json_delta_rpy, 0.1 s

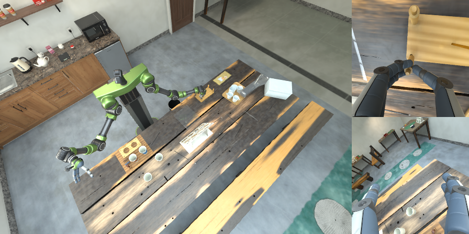R 578 -655 750, 84 -20 -51, -42 -83 -37, 126, tips 0 -75 146, 12 74 147, -12 74 147. L 332 820 103, 1 -7 -100, 0 100 -7, 3, tips 0 11 143, 12 -4 144, -12 -13 147. Base. Camera 1108 -143 1850, -39 24 -89, 63 78 -6

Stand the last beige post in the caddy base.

{"left": {"position": {"x": 0.4, "y": -0.7, "z": -2.1}, "grip": 0.00}}
